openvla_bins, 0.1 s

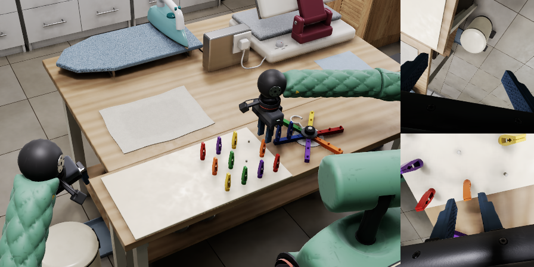R 212 7 1718, -3 76 65, -47 -58 66, 32. L -323 144 1234, -2 43 90, -78 56 -29, 110. Base. Camera 1214, 3 -76 -65

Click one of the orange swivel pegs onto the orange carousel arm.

128 134 133 128 127 127 75 128 128 128 128 128 128 255 128 128 128
